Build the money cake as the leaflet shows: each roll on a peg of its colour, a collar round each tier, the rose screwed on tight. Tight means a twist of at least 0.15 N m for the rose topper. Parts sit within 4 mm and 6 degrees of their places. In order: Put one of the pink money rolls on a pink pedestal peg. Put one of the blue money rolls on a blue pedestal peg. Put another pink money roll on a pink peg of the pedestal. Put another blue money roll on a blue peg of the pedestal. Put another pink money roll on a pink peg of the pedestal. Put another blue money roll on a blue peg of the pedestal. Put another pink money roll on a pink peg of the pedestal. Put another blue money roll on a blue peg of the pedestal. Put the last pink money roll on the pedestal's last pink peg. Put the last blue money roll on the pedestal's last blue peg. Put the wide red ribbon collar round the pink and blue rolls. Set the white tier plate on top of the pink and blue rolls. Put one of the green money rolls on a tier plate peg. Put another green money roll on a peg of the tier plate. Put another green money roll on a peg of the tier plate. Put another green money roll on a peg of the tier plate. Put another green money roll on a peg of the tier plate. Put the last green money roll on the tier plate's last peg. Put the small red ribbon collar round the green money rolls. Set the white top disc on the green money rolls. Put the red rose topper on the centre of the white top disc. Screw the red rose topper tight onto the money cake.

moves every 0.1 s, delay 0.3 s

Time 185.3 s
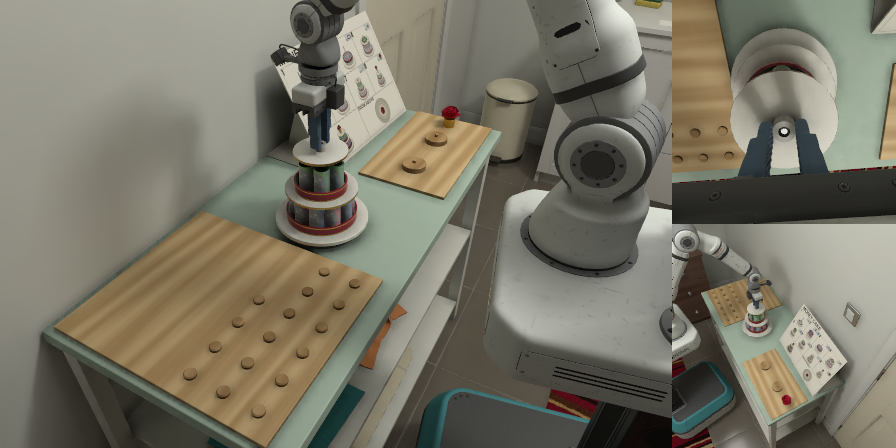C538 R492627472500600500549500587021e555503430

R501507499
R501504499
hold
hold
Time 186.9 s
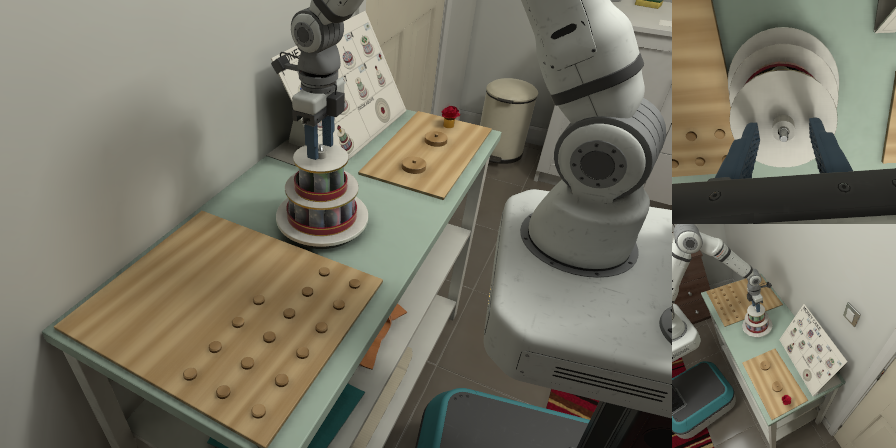C538 R492631472500600500549500587051e553504432

hold
R501493500
R501479500
R508474507500497501500
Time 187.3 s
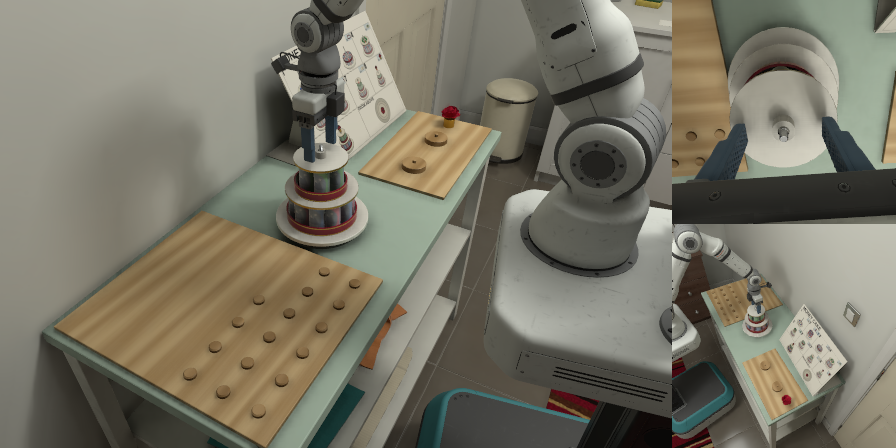C538 R492631472500600500549500587070e553504432

R519479520500493501500
R527492533499489500500
R531505539499487500500
R533513541500487500500
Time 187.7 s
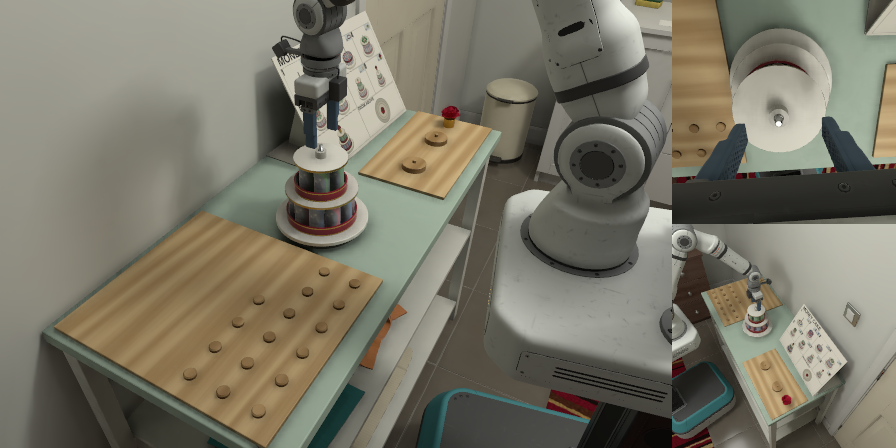C538 R494623474499600501546500589070e557501430

R535515541501487500500
R535515542501486500500
R535515541500486500500
R534515542500486500500
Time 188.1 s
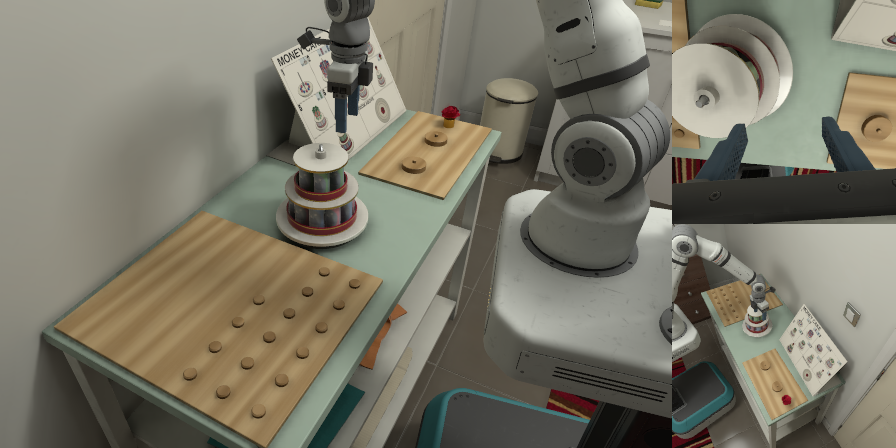C538 R507625491499600500528500596070e562502437

R534515541500486500500
R534515541501486500500
R535515541501487500500
R535515541500487500500
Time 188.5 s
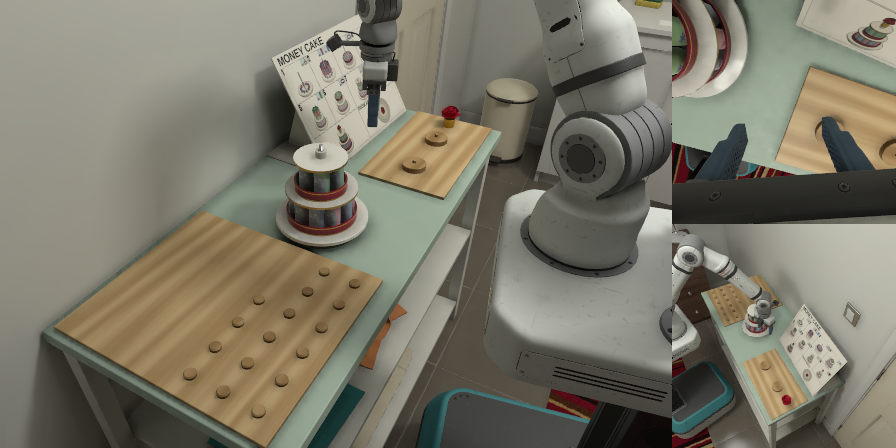C538 R522631509500600500508501600070e565507448

R534515541500486500500
R534515541501486500500
R534514541501486500500
R534514541501486500500
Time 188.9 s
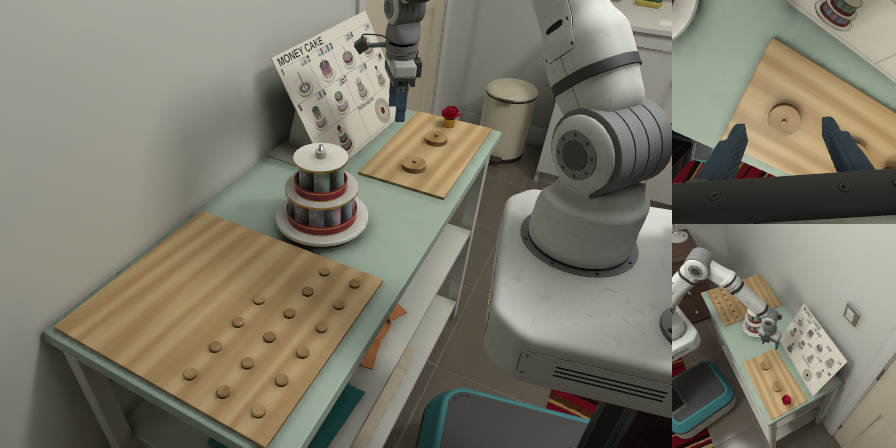C538 R536637527500600499487501599070e570514461

R534515541500487500500
R534515541500487500500
R534515541501486500500
R534515541501486500500
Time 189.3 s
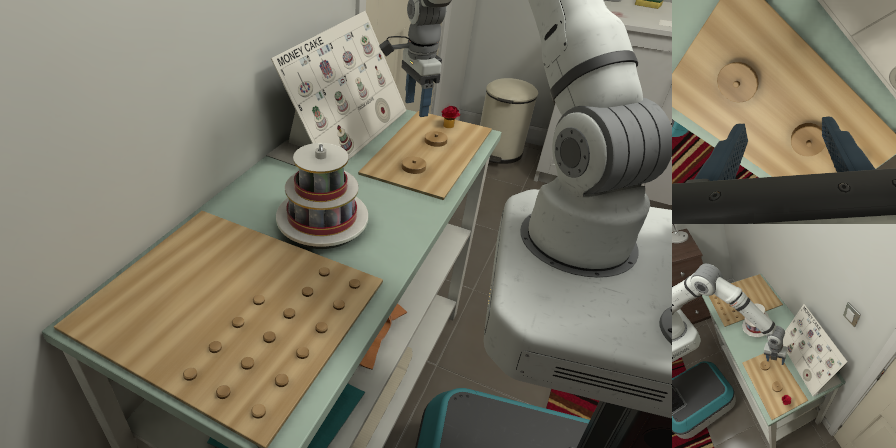C538 R550643545500600500467500594070e576523473

R534515541501487500500
R533515539500487500500
R531514536500488501500
R527512531501491501500
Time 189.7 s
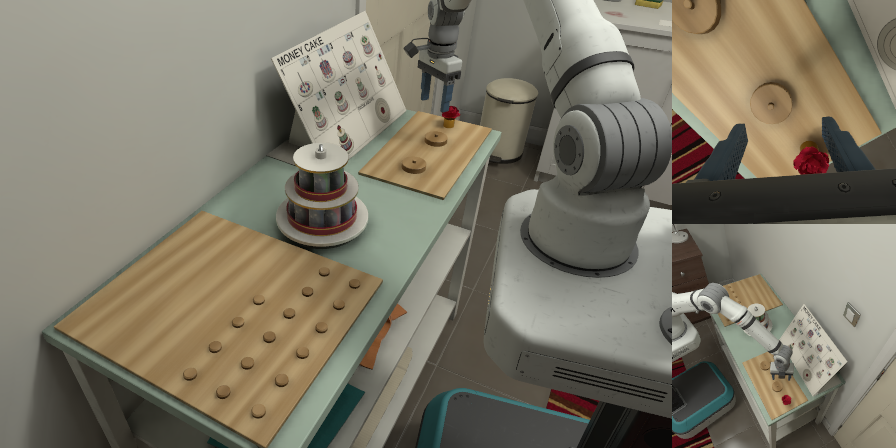C538 R564649564500600500448500585070e583536484

R522510525501495500500
R515507516
hold
hold
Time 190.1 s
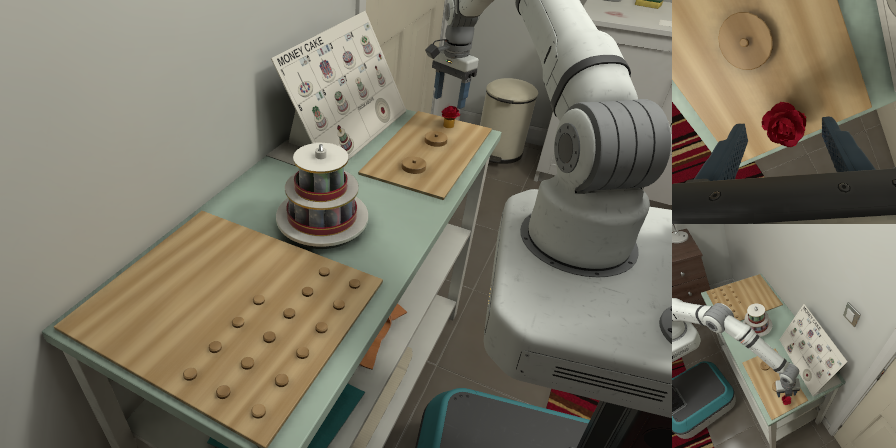C538 R577655579499600500435500576070e590553493

hold
R501501499500499500500
hold
hold
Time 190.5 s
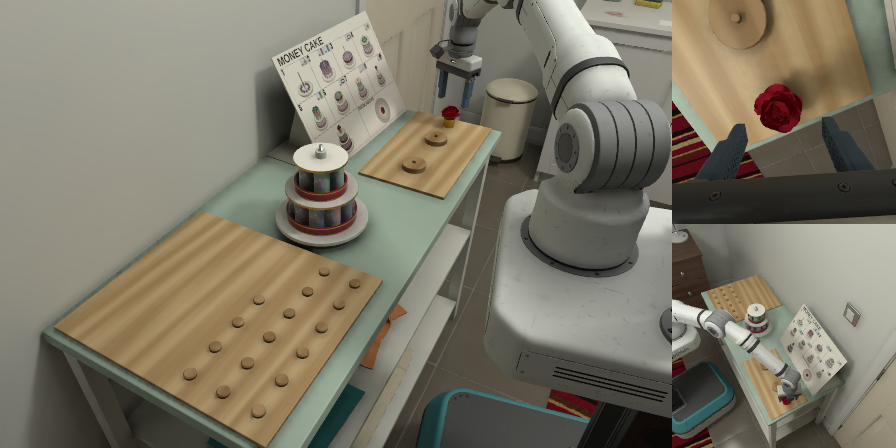C538 R579656582500600500435500576070e591558495

R501509496
R501518493
R501523494
R501523497
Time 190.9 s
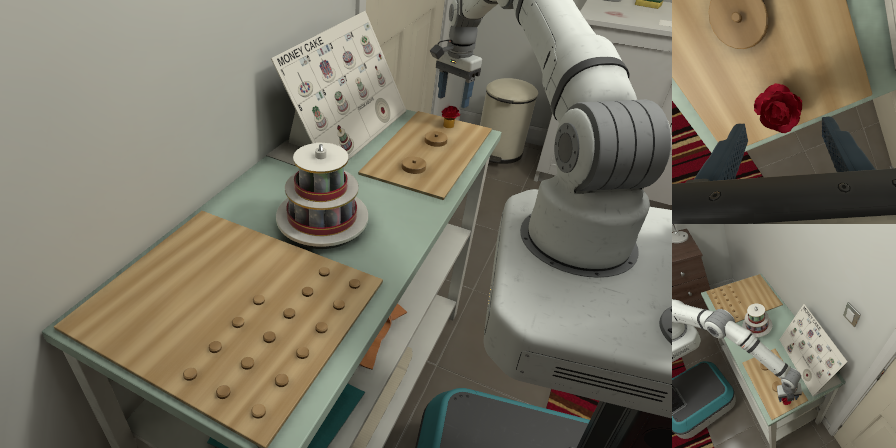C538 R579656582500600500434500575070e591558495

R501520499
R501515499
R501509499
hold
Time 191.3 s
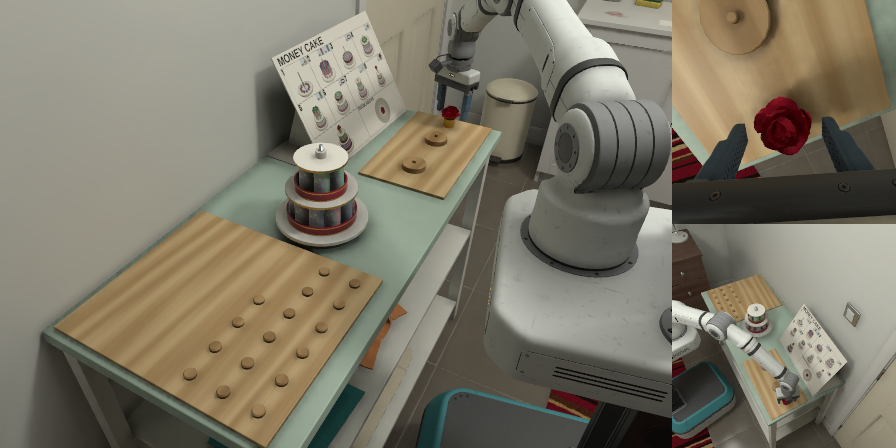C538 R579665580500600500434500575070e591562496

hold
R501500498
hold
R501501499500500500471
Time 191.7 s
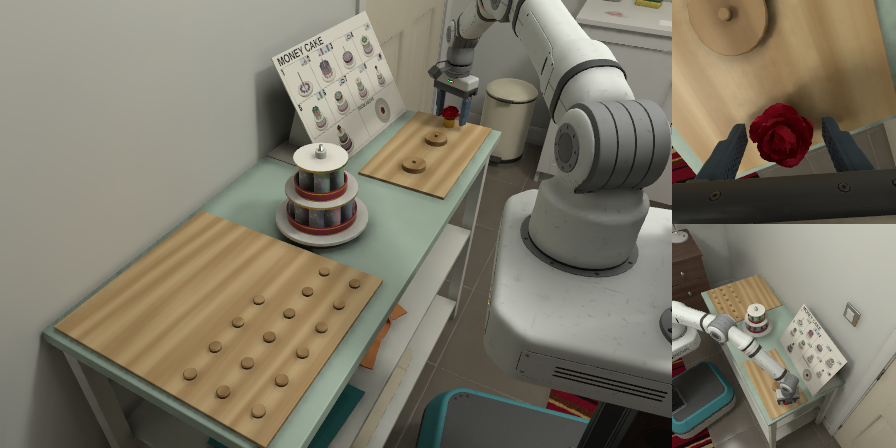C538 R579668581500600500434500575070e591565497

R501501499
hold
hold
hold
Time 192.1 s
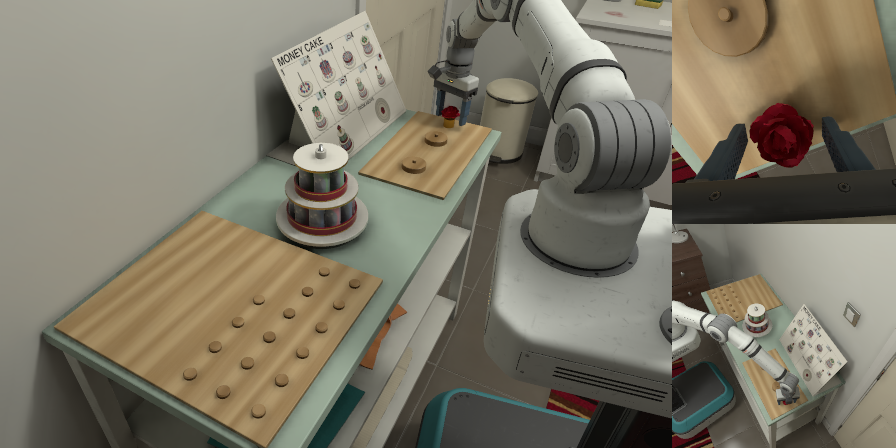C538 R579668581500600500434500576066e591564497

hold
R501498499
R501486498
R500472497500499501500
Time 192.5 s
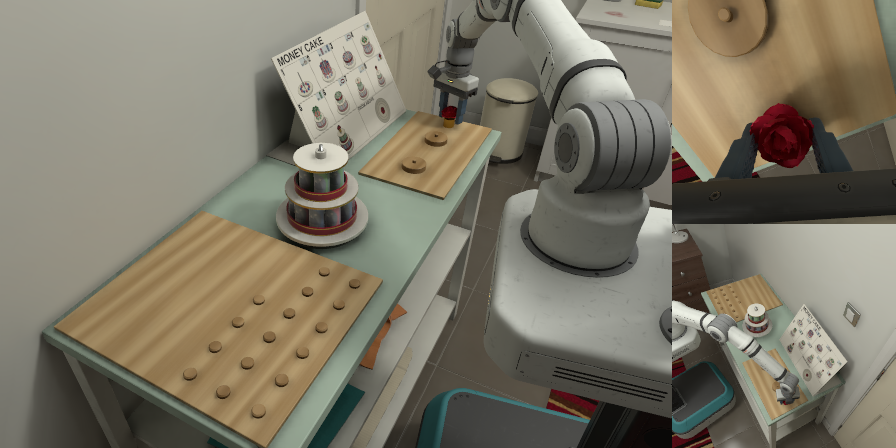C538 R579668581500600500434500576046e591564497

R494462489500493501500
R486461480500487500500
R476468469500484500500
R470477461500483500500
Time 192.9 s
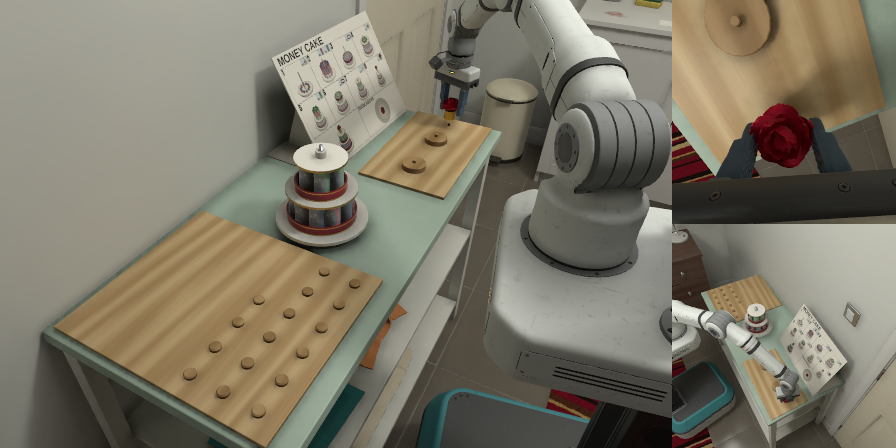C538 R578660580500600500433500574046e591560496

R468482458499482500500
R468483458499482500500
R468483458499482501500
R468483458500483501500
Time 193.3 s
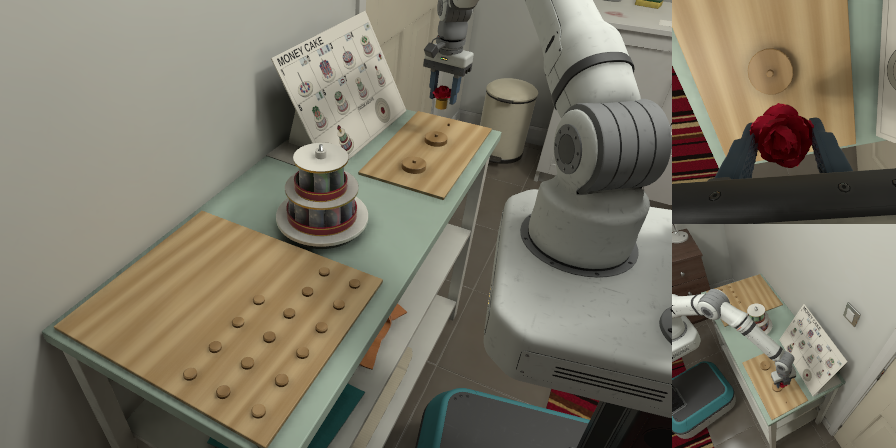C538 R567647566500600501417500556046e586540487

R468483458500483500500
R468483458499482500500
R468483459499482500500
R468483459499483501500
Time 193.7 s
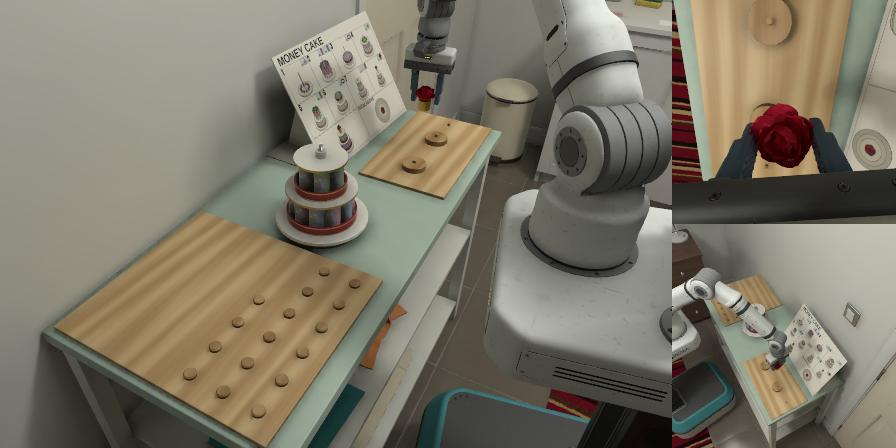C538 R553640547500600501405500532046e579525475

R468484458499483501500
R469484458499483500500
R468483459500483500500
R468483459500483501500
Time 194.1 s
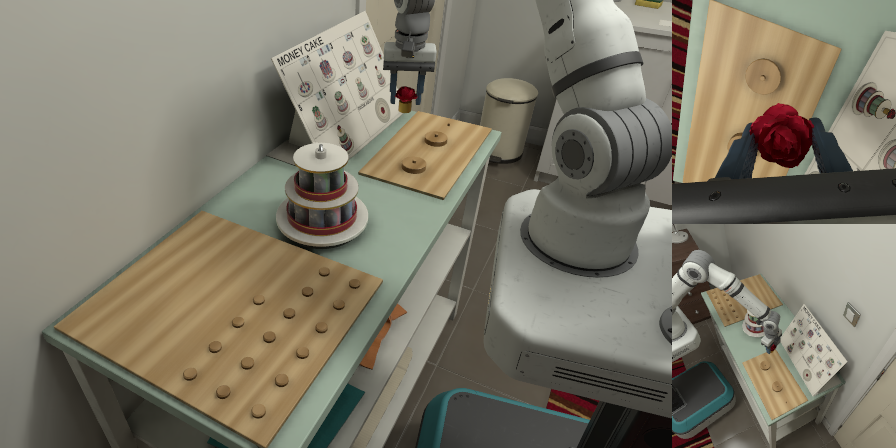C538 R538632529500600501400500506046e573514463

R468483458499482501500
R468483459499482500500
R468483459499483500500
R468483459499483501500
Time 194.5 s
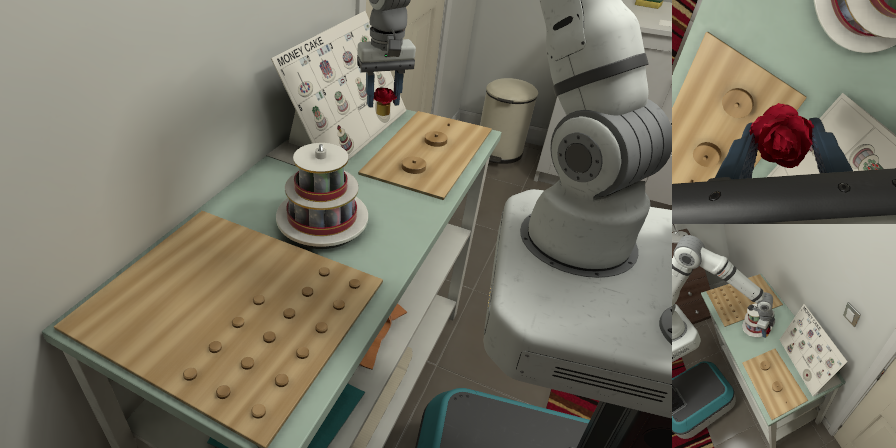C538 R524625511500600501402500480046e568506449

R468483459500483501500
R469483459500483500500
R470484461499483500500
R472485464499485501500
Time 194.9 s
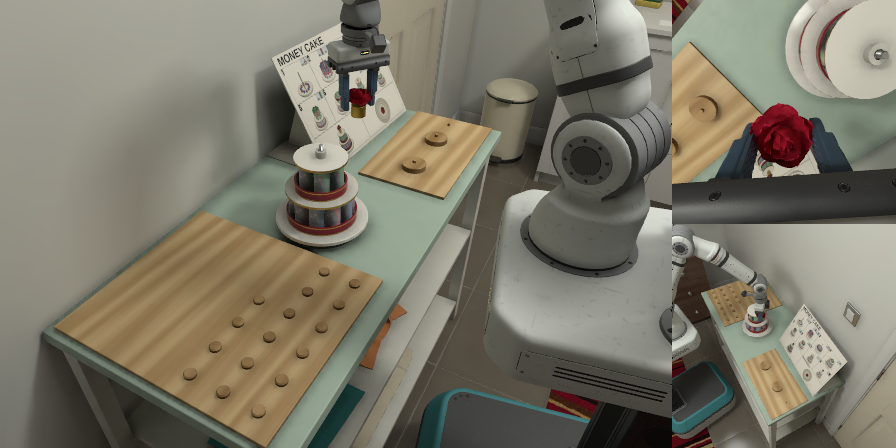C538 R509618493500600500411500455046e566501437

R477488471500491501500
R484491478500496500500
R492495488
hold
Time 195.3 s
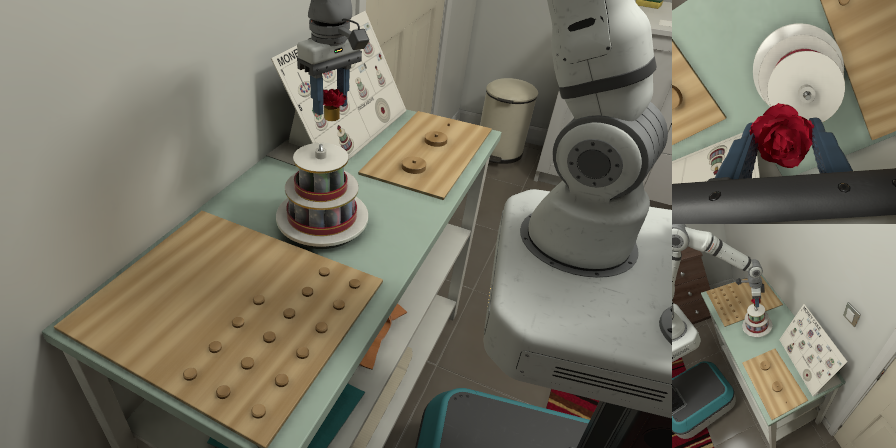C538 R496611477500600501423500436046e564498427

hold
hold
hold
hold
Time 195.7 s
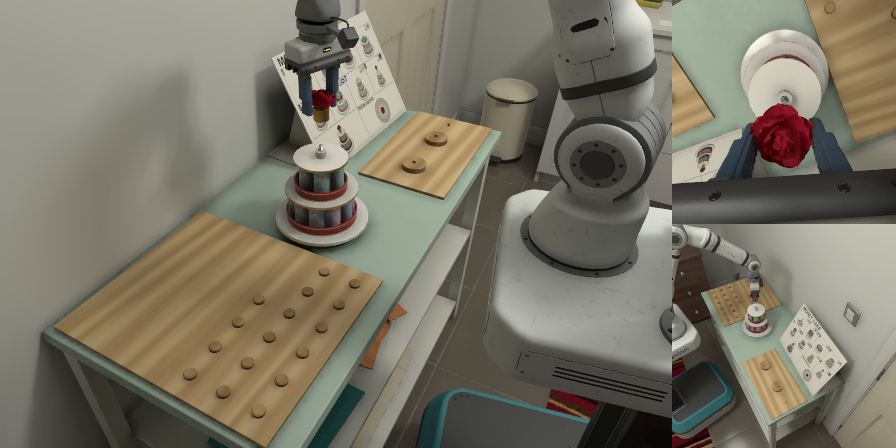C538 R493609472500600500425500434046e563497424

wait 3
R501508501
R500517501
R500524501
R501525500
R501523500
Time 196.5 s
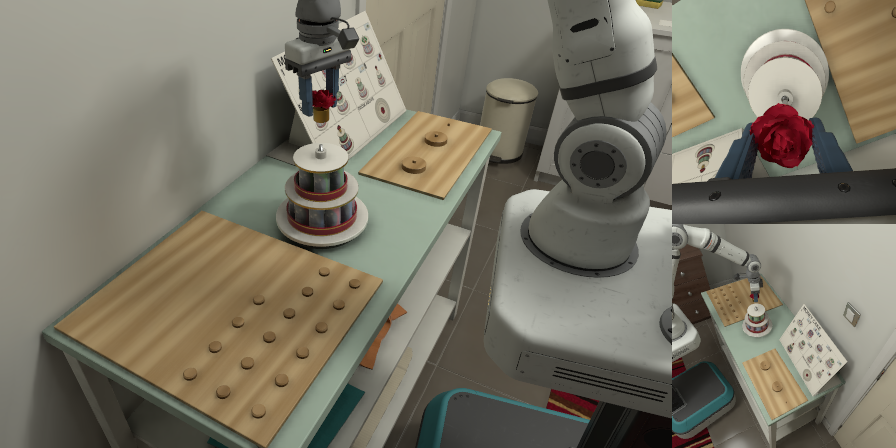C538 R493610472500600500425500434046e562498425

R501520500
R502515500
R502511499
R503510499
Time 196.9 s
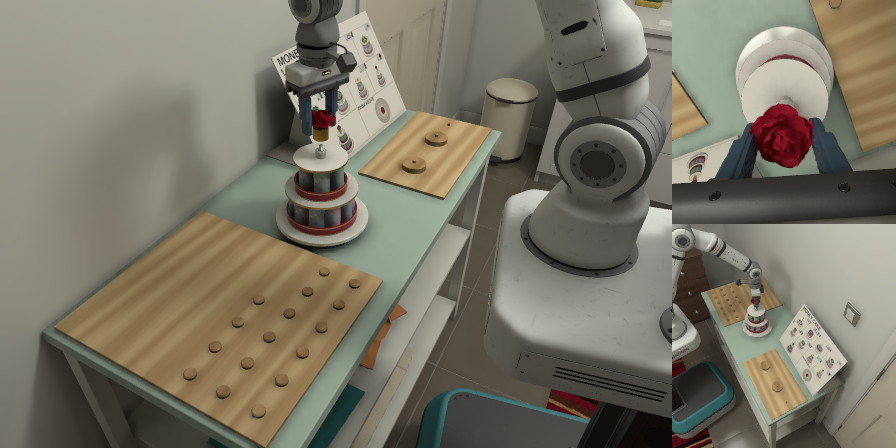C538 R492620473500600500425500434046e557501429

hold
hold
R502502500
R502503500
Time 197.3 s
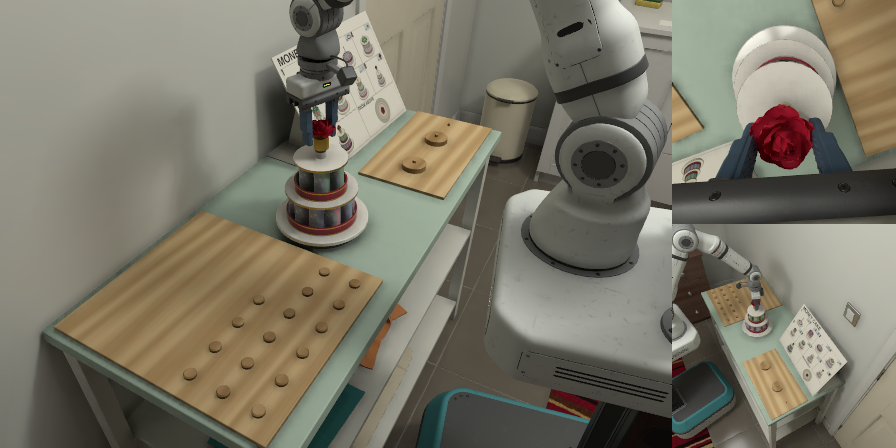C538 R492625473500600500425500434046e555502430

hold
hold
R503503501500523500500
R503503501500546500500
R504503501500555500500
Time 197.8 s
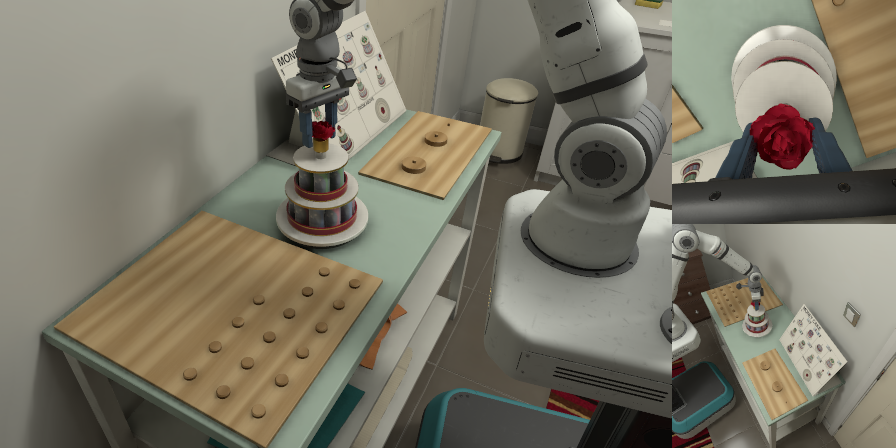C538 R492626472500600500425500434046e555502430

R504503501500556500500
R504503500500556500500
R504503500500556500500
R503503499500556500500
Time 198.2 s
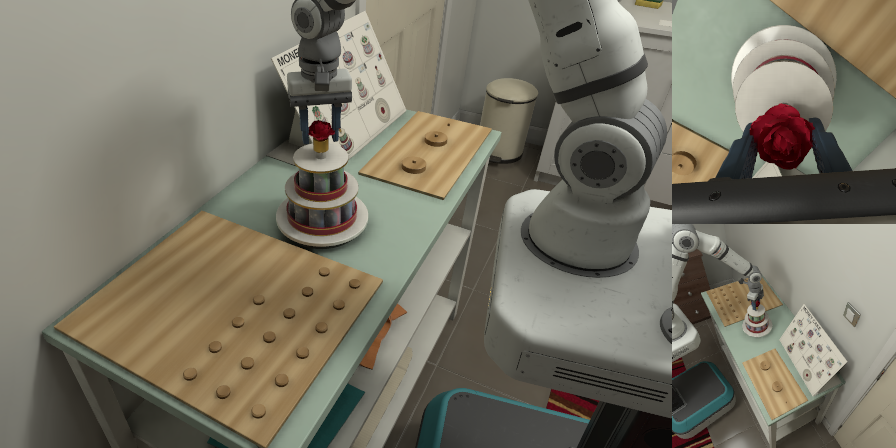C538 R493626473500600500400500493046e555502430

R503503499500556500500
R503503499500556500500
R502503498500556499500
R502503498500556499500
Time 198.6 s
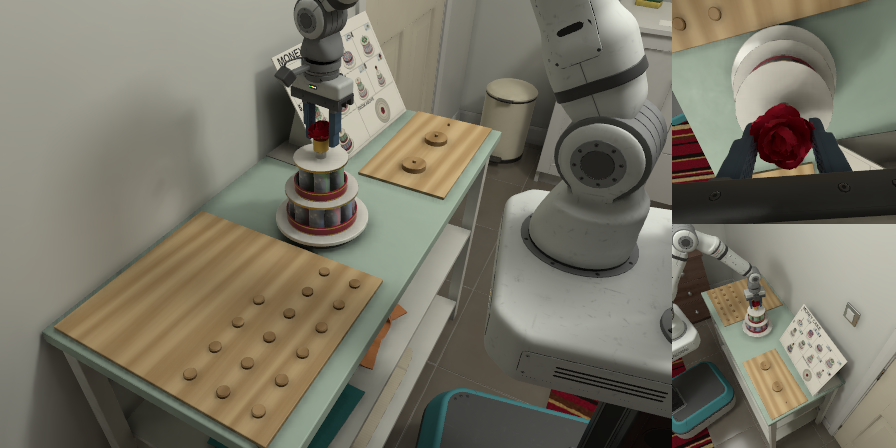C538 R494626472499600500427499569046e556502430

R501503498500556500500
R501503499500556500500
R500502499500556500500
R500502499500556500500
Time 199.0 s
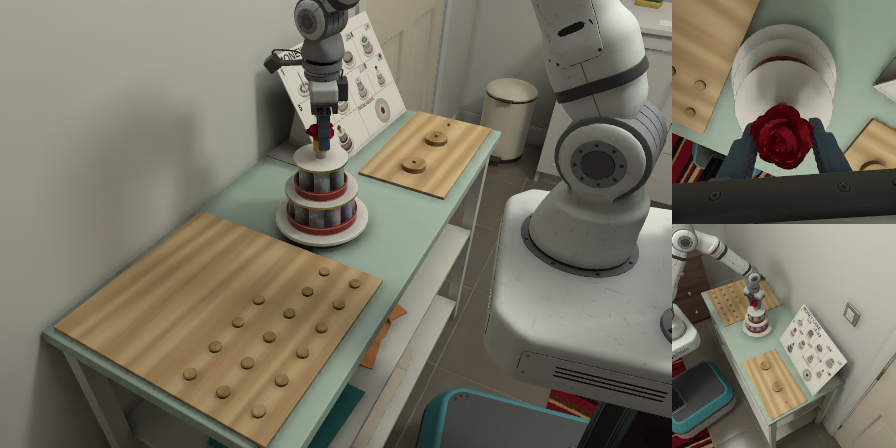C538 R494626472500600500502500600046e556502430

R500502499500556500500
R499502500500557500500
R499502500500557500500
R499502501500556500500
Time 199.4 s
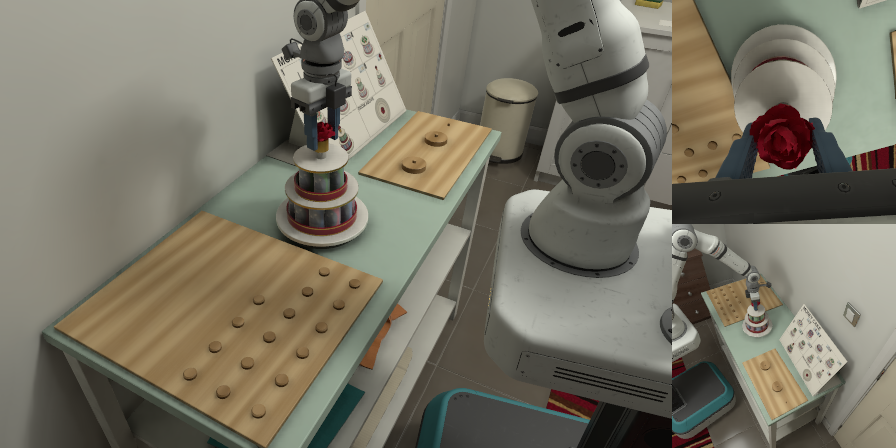C538 R494626471500600500575500566046e556502429

R499502501500556500500
R500502502500556500500
R500502502500556500500
R500502503500556500500
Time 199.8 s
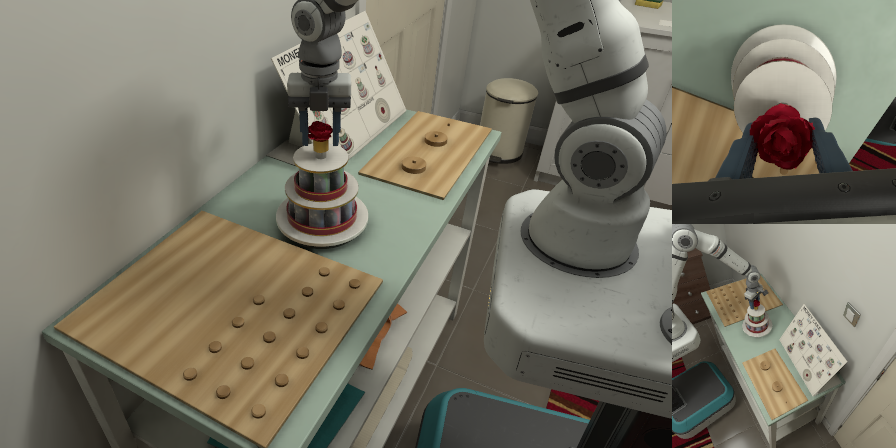C538 R493626470500600500599501489046e556502429

R501502503500556500500
R501502503500556500500
R501502503500556500500
R502502503500556500500
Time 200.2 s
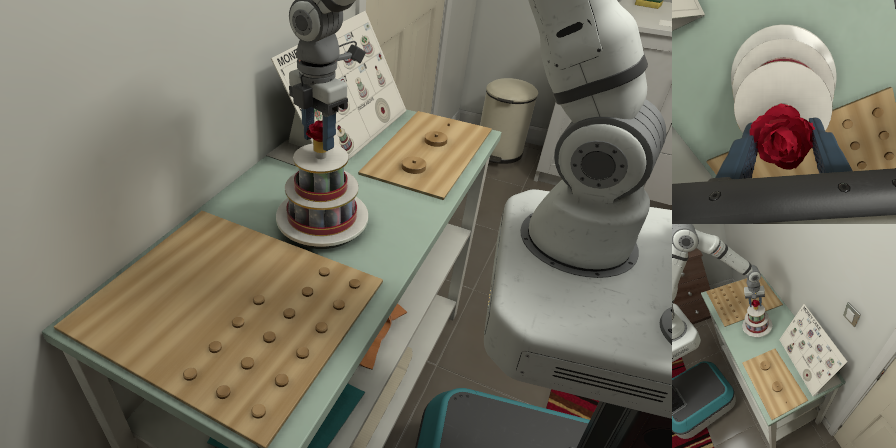C538 R492626471500600500558501419046e555502430

R502502503500553500500
R502502502500533500500
R502502501500512500500
hold
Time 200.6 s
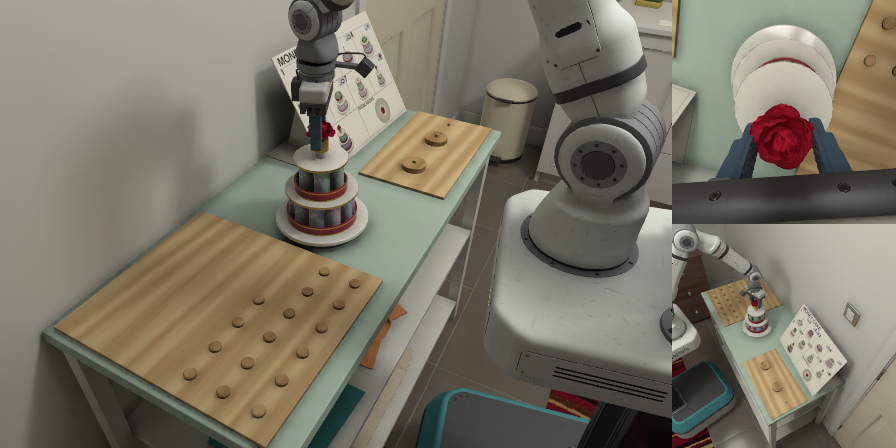C538 R491626472500600500480500402046e555502430

hold
R502502501500500500514
R502502501500500500511
hold
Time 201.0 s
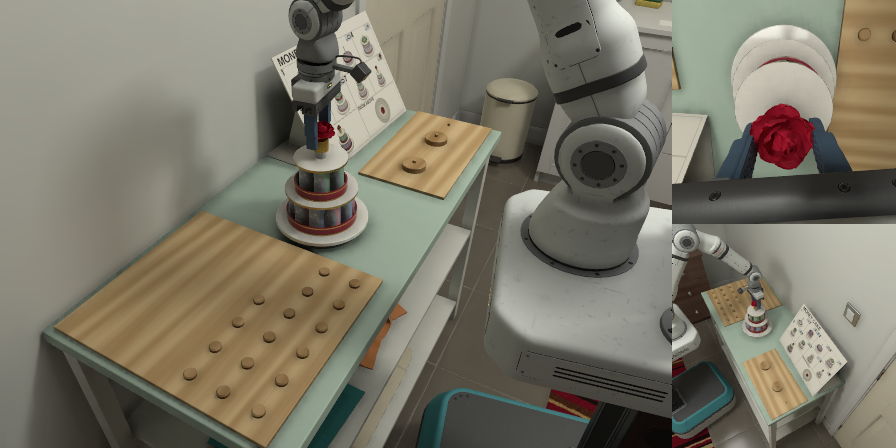C538 R492626472500600500461500408046e555503430

hold
R502499499500497500500
R501500499500477500500
R501500498500456500500
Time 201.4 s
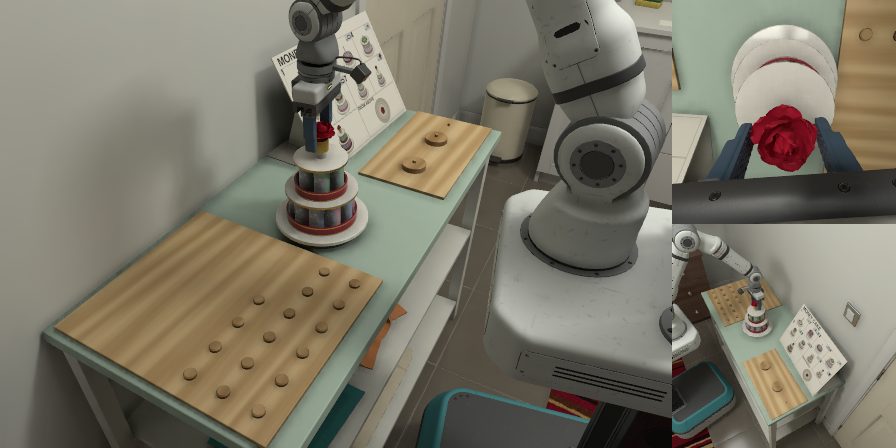C538 R492626472500600500461500408057e555503430

R501500498500447500500
R502500498499445501500
R502500498499444501500
R503500498500444500500
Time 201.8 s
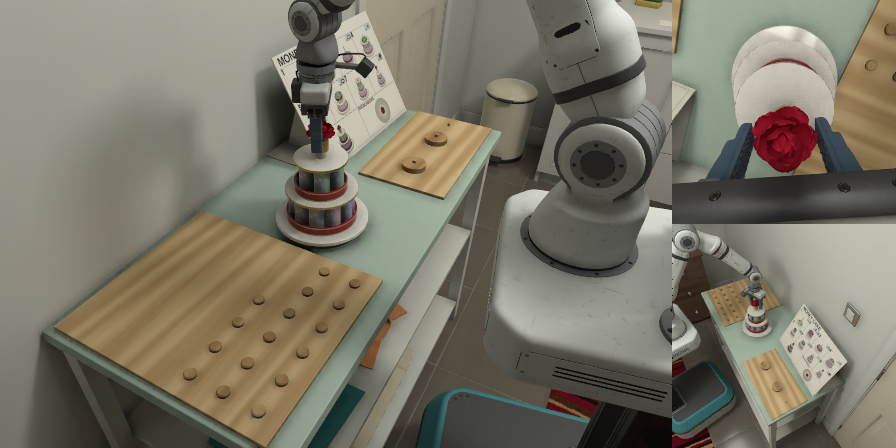C538 R492626472500600501504501400057e554503430

R503500498500445500500
R503500498500445500500
R504500499500444500500
R504500500500444500500
